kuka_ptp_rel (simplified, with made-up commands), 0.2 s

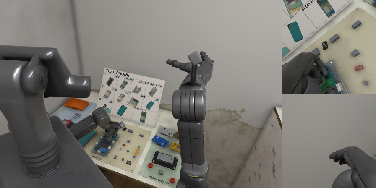R joints 61 -6 -19 124 15 -86 100, 460 32 590, 38 92 0, 92 -38 10, 96, tips 15 -12 123, 21 106 124, 4 106 125, -13 107 122, -28 104 102. L joints -2 30 2 117 15 -91 39, 375 359 22, -14 -8 -99, -86 -48 16, 19, tips 17 -23 107, 17 -71 108, 6 -44 74, -10 -40 66, -22 -39 60. Torso joints 358. Base. Camera -33 -291 814, 57 62 -54, 75 -66 5

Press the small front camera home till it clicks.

R: PTP_REL {A1 -0.09, A2 0.09, A3 0.11, A4 0.00, A5 0.12, A6 0.09, A7 -0.05}
L: PTP_REL {A1 0.29, A2 -3.08, A3 -5.25, A4 4.59, A5 -7.02, A6 -2.77, A7 3.83}
L: GRIP(10.5)
L: SET_thumb({thumb_x 0.6, thumb_y -4.2, thumb_z 0.1})
L: SET_index({index_x 0.7, index_y 1.4, index_z -0.1})
